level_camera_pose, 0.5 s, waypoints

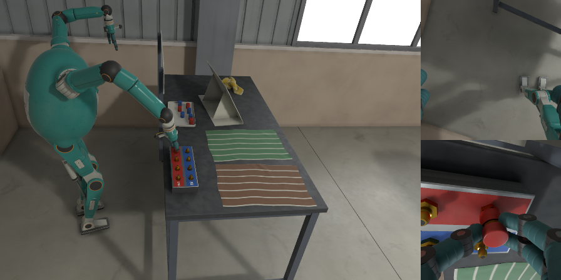R -92 983 1360, 21 94 27, -40 -17 90, 14, tips 0 -15 144, 12 16 146, -12 17 146. L -613 794 2271, 11 99 6, 46 0 -89, 126, tips 0 75 145, 12 -74 147, -12 -74 147. Base. Camera 1060, 5 56 83, 100 -9 0
R477746590521594527460483590014t500500500i500500500m500500500 L347699818511599506546500411126t500500500i500500500m500500500 B500500500

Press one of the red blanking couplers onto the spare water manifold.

R477749590521594527460483590001t500524487i500480492m500479491
